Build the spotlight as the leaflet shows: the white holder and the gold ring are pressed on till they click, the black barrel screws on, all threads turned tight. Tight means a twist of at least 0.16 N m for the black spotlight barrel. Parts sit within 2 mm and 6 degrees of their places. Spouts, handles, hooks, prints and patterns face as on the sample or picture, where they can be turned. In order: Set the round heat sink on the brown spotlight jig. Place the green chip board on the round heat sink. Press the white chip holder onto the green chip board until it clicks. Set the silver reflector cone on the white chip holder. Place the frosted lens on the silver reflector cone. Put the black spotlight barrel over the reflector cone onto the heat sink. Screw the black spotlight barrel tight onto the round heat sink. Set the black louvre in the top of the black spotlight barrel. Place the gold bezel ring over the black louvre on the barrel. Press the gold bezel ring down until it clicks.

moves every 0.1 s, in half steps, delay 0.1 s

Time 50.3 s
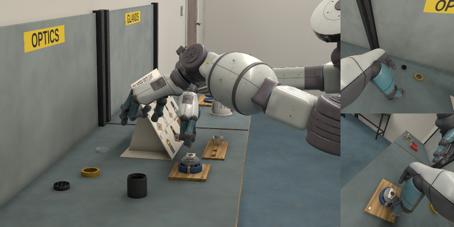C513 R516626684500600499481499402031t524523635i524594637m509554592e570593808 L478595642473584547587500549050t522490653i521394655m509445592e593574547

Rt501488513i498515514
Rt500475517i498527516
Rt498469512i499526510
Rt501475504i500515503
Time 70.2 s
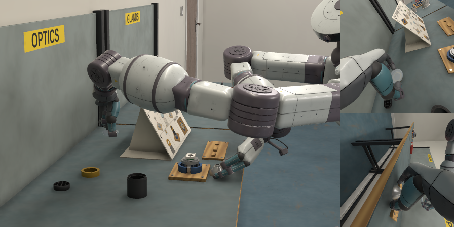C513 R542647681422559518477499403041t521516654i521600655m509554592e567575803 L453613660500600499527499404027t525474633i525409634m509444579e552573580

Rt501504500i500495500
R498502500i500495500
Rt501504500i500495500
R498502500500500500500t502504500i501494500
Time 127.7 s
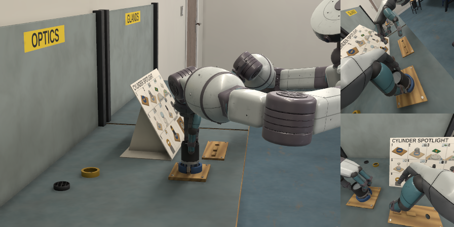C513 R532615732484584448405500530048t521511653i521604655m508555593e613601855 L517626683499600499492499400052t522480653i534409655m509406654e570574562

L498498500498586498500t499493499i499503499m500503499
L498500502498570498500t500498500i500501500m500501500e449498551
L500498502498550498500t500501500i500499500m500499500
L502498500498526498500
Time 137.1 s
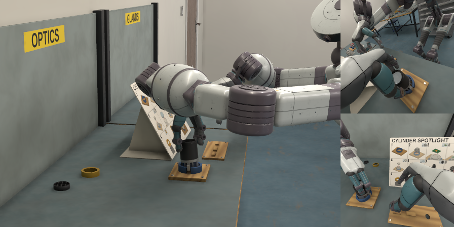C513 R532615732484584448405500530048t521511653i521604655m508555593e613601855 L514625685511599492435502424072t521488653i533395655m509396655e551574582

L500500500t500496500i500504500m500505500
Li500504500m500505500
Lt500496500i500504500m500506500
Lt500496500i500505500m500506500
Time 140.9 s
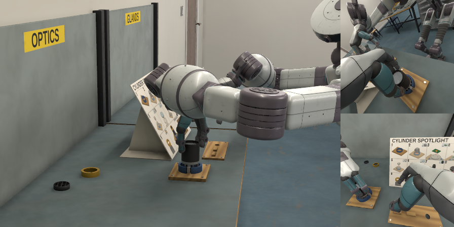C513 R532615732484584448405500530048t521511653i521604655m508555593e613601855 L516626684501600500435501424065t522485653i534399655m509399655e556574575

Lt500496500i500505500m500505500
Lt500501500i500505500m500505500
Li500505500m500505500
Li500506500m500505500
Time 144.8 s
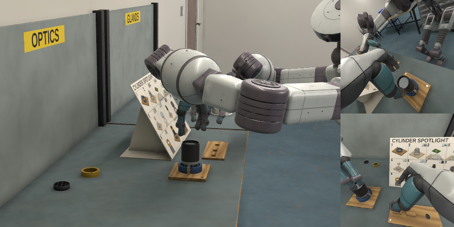C513 R532615732484584448405500530048t521511653i521604655m508555593e613601855 L517612684501600501435501424074t521491654i533393655m509398654e556570576

Lt500521498i490483498m500543446
Li492487497m501526453
hold
Lm501501491
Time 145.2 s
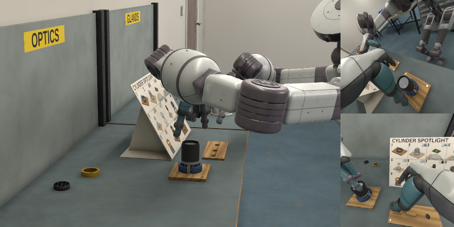C513 R532615732484584448405500530048t521511653i521604655m508555593e613601855 L517612684501600501435501424083t521512652i522372653m508445598e556570576

Lt500501500
L498500500500498500500t500494502i500502501m500500499
L490498495498494500500t500490502i500505502
L477498489498490498500t500488501i500508502
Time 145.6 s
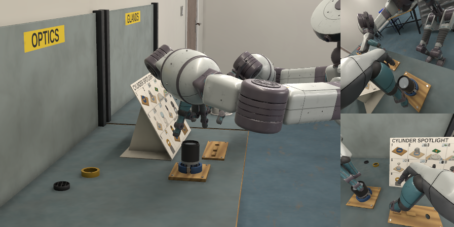C513 R532615732484584448405500530048t521511653i521604655m508555593e613601855 L516612684501600500435501424082t521511653i521371653m509446593e556570576

L457500479498482496500t500489500i500510501
L444506472496474494500i500510500
L436508470494468494500i500508499e500498500
L434510470494464494500t500499498i500508499e502494498
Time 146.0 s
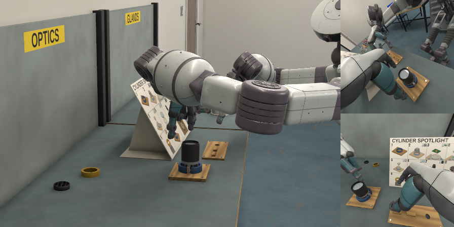C513 R532615732484584448405500530048t521511653i521604655m508555593e613601855 L507612679505600498448501414062t522497654i522385655m508446593e556570575

L438510472496462494500t500496499i500509500
L442510472496462494500t500492500i500510500
L444512472497464492500t500490500i500506500
L443512474499464492500t500495500i500505500
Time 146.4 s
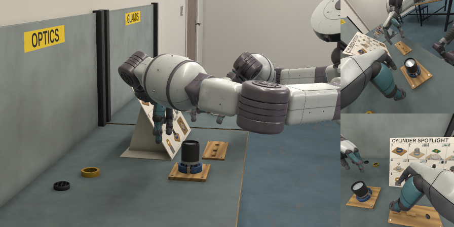C513 R532615732484584448405500530048t521511653i521604655m508555593e613601855 L493615672512599497474500403051t522493653i522396655m508446593e557570575

L445512475499464492500t500496500i500503500
L447510475498462494500t500496500e502500496
L449510477500462494500t500499500e502496496
L451508477501464492500t500495500i500505500m500500498
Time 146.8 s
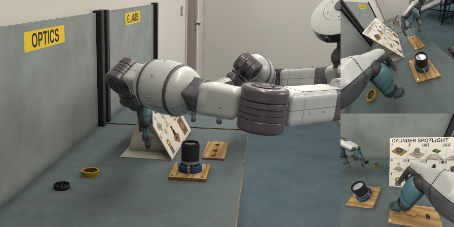C513 R532615732484584448405500530048t521511653i521604655m508555593e613602855 L482617667519598501503500400043t522486653i522399655m508446593e557571575

L451510475502464492500t500498500i500501500m500500499
L451512475502464492500t500497500i500503500
L451512475502462492500t499500500i500498500m500500501
L453512477502462492500t499500500
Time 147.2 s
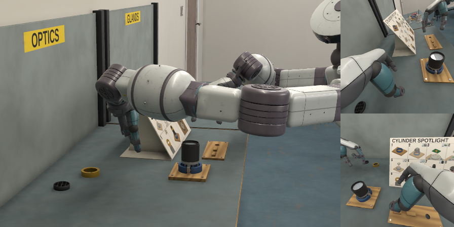C513 R532615732484584448405500530048t521511653i521604655m508555593e613602855 L471619661525596508530500405039t522484653i522402655m508446592e557572574

L453512475502464494500t500501500e506496494
L453512475504464494500
L453510477504462494500
L453516475504462494500
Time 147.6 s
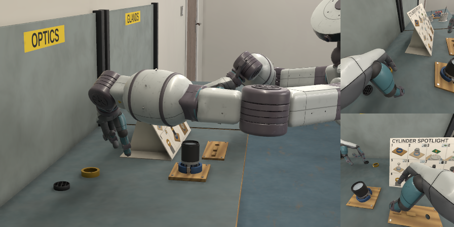C513 R532615732484584448405500530048t521511653i521604655m508555593e613601855 L461622656527594518555500417041t521485653i522400655m508446593e558572574

L451514475506464494500
L453514477506464494500
L453514477506464496500
L451514475506462496500e500498498
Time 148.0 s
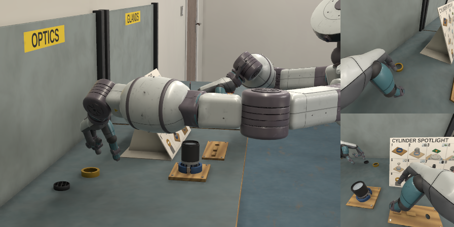C513 R532615732484584448405500530048t521511653i521604655m508555593e613601855 L451625651526592530576500435041t521485653i522400655m508446593e558574573

L451516475508462497500
L449516477508464497500
L447518475508464497500
L445518475508462499500
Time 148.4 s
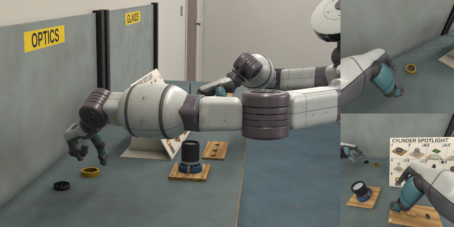C513 R532615732484584448405500530048t521511653i521604655m508555593e613601855 L439628646519589542591499459041t521485653i522400655m508446593e558574573

L443522474508462499500
L441524476508464499500e491500511
L441528478508466501500e485502515
L445530483506468500500e485504517
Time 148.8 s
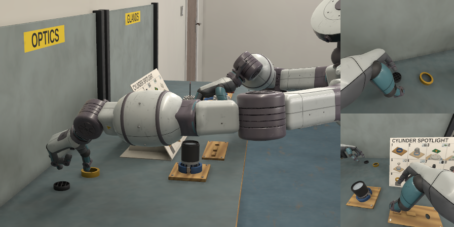C513 R532615732484584448405500530048t521511653i521604655m508555593e613601855 L426632640508586551599499485041t521485653i522400655m508446593e556575575

L460528492504476500500e487502515
L478520501504486502500
L490512501
hold
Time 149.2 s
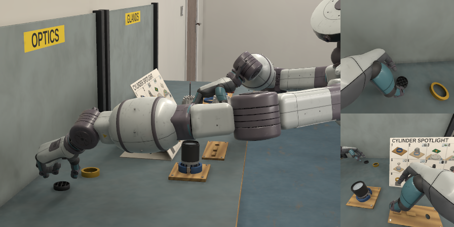C513 R532615732484584448405500530048t521511653i521604655m508555593e613601855 L419638638500584555600499500041t521485653i522400655m508446593e553577578

hold
hold
L501512508
L501524514
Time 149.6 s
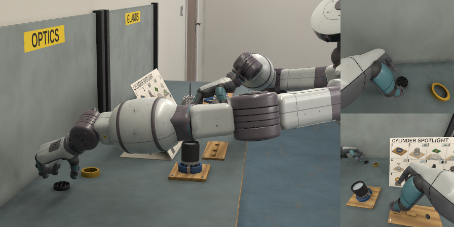C513 R532615732484584448405500530048t521511653i521604655m508555593e613601855 L418638639500584555600500500041t521485653i522400655m508446593e553577578

L499534520
L499536522t500498500i500502500
L501530518500498500500t500495500i500505500
L501518512
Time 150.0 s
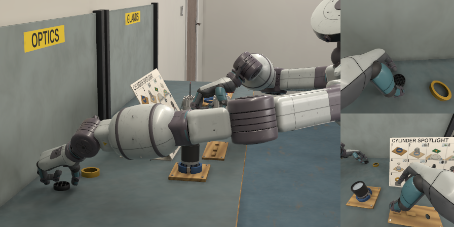C513 R532615732484584448405500530048t521511653i521604655m508555593e613601855 L418645643500584555600500500040t521484653i522401655m508446593e552579580

L500506504t500495500i500505500
Lt500496500i500505500
Li500505500
Lt499496500i500505500
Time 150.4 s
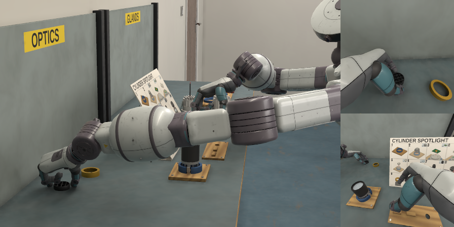C513 R532615732484584448405500530048t521511653i521604655m508555593e613601855 L418646644500584555600500501032t522479653i522407655m508446593e551580581

Lt499496500i500505500
Lt499495500i500505500
Lt499499500i500502500
Lt500495499i501504499m500500499
L500500502t500492498i501508498m500501496
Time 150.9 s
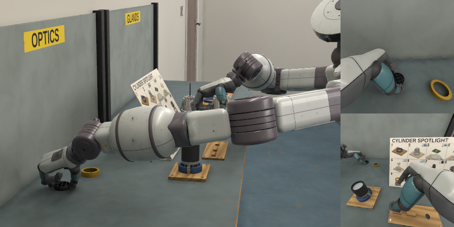C513 R532615732484584447405500530048t521511653i521604655m508555593e613601855 L418646644500584555600500501029t522478654i522411655m508446593e551580581

L502490502t500490498i501509498
L510476505500502500500t500490499i501509499m500500496
L535462512m500500496e520468475
L563454522500504500500m500500496e537460458
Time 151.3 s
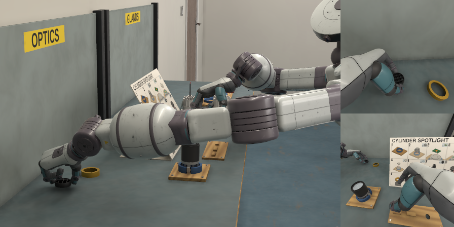C513 R532615732484584447405500530048t521511653i521604655m508555593e613601855 L420643645500584555600500500027t522476653i522412655m509446588e552579580

L582452529500506500500m500500496
L592456534500506500500
L598462536500508498500m500500496
L600464538500508498500
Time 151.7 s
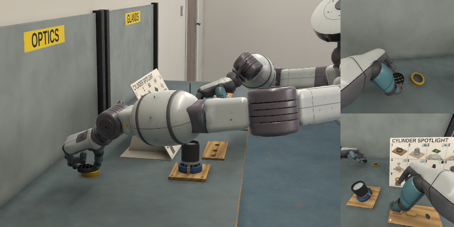C513 R532615732484583447405500530048t521511653i521604655m508555593e614601855 L438633652501584554600501497027t522476653i522412655m509446584e562572569

L600466538500508498500m500500496
Re500500502 L600466538500510498500e546494465
L600470538500510498500t501490498m500499498e546492467
L602470540500510498500
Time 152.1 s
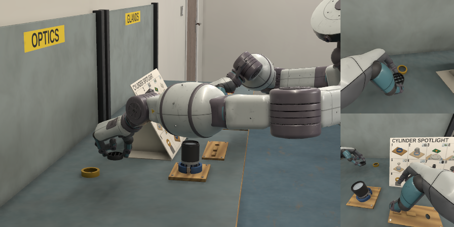C513 R532615732484583447405500530048t521511653i521604655m508555593e614601855 L460626660504584554600501491027t522476653i522412655m509446580e573570560

L602472540500510498500
L602474538500510498500
L602476538500510498500
L602478538500508498500
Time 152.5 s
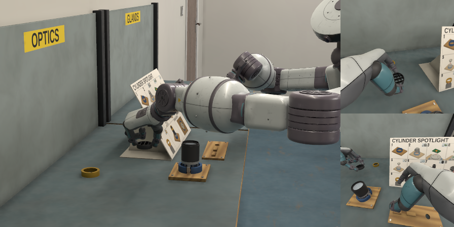C513 R532615732484583447405500530048t521511653i521604655m508555593e613601855 L482620669507584554599501485027t522476653i522411655m509445579e582571553

L602480538500508498500
L602486540500508498500
L596492538500508498500
L584498533
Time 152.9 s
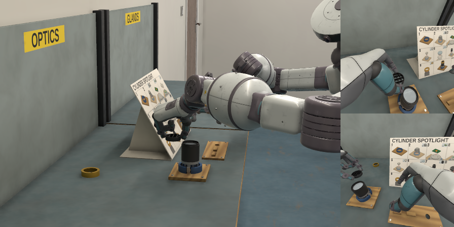C513 R532615732484584447405500530048t521511653i521604655m508555593e613601855 L504616678510584553598501480027t522476653i522411655m509445579e589574549

L559506522500504498500
L533512512
L514512505
L504504502500502498500
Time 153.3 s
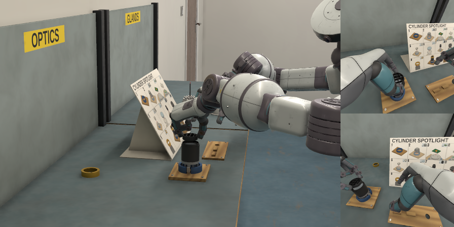C513 R532615732484584447405500530048t521511653i521604655m508555593e613601855 L515617682512584553598500478027t522476653i522412655m509445579e592575548

hold
L498500500
hold
hold
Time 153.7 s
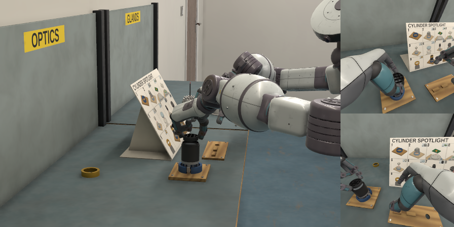C513 R532615732484584448405500530048t521511653i521604655m508555593e613601855 L515617682513584553597499478027t522476653i522411655m509445579e592575548

L500506498
L500510498
L500512498
L500512500
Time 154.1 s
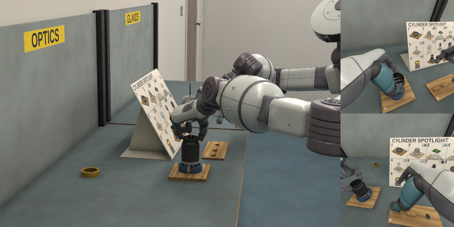C513 R532615732484584448405500530048t521511653i521604655m508555593e613601855 L515619682513584553597499478027t522476653i522411655m509445579e592576548

L500512500
L500510500t502491499i501510498m500499500
L500506500
hold
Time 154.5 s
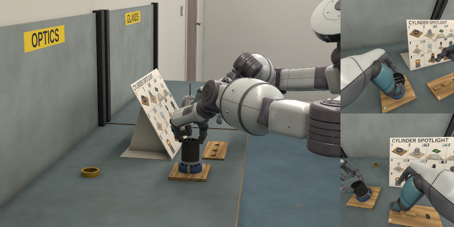C513 R532615732484584448405500530048t521511653i521604655m508555593e613601855 L515621682513584553597499478027t522476653i522412655m509445579e592576547

hold
L500500500t500495499i500505499
L500498500t499500500i500499500
Lt500501500
hold
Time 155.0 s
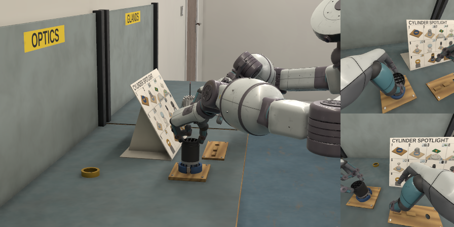C513 R532615732484584448405500530048t521511653i521604655m508555593e613601855 L515621682513584553597499478029t523477653i522411655m509444579e592576547

Lt500501500i500499500
R500498500t500499500 Lt500501500
R498488498500502500500 Lt500505500i499495500m500500501
R495476492 Lt499508500i499490500m500501506
